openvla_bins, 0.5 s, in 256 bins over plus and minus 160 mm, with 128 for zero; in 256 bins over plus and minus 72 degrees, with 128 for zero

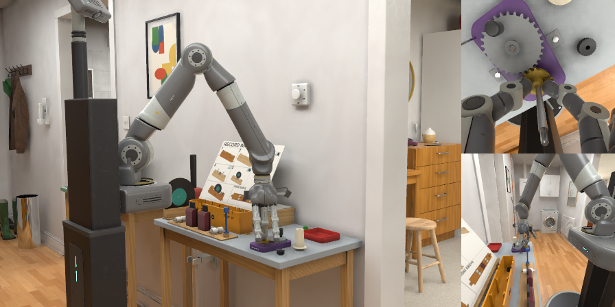R 113 280 1766, 1 100 3, 7 3 -100, 12, tips 0 -20 176, 30 113 167, 0 15 178, -30 116 164. Camera 501, -1 -100 -9

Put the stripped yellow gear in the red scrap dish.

128 93 125 133 128 128 0 128 128 128 128 125 130 128 128 128 128 118 134
